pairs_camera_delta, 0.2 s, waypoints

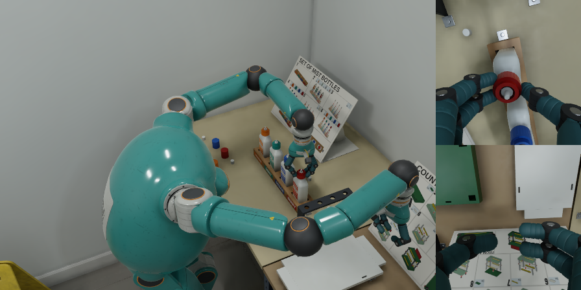R 477 254 1289, 8 78 63, -37 -56 74, 22, tips 0 -20 129, 12 19 131, -12 19 130. L 296 98 1653, 8 77 63, -99 13 -3, 24, tips 0 21 145, 12 -21 147, -12 -19 147. Base. Camera 2078, -8 -77 -63

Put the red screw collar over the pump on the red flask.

R: position x=+0 y=+0 z=+0 rotation rx=+0.2 ry=+0.0 rz=+0.0 grip=+1 thumb thumb_x=+0 thumb_y=-1 thumb_z=+0 index index_x=+0 index_y=+0 index_z=+0 middle middle_x=+0 middle_y=+0 middle_z=+0 | L: position x=+0 y=+2 z=+0 rotation rx=+1.3 ry=+13.5 rz=+11.0 grip=-14 thumb thumb_x=+0 thumb_y=-11 thumb_z=-4 index index_x=+0 index_y=+9 index_z=-2 middle middle_x=+0 middle_y=+9 middle_z=-3 | base forward=-1 left=+0 turn_left=+0.0
